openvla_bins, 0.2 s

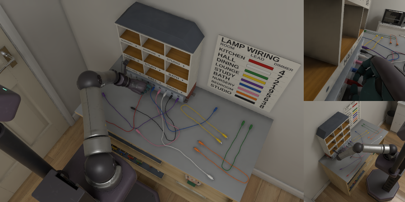R -25 -82 1588, 46 15 88, 82 30 -48, 0, tips 17 35 106, 19 56 108, 7 46 63, -10 43 56, -22 42 51. Base. Camera 1327, -5 -52 -85

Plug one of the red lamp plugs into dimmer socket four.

127 129 128 128 128 128 0 128 126 129 128 129 130 128 128 128 128 128 128 128 128 128 128 128 128
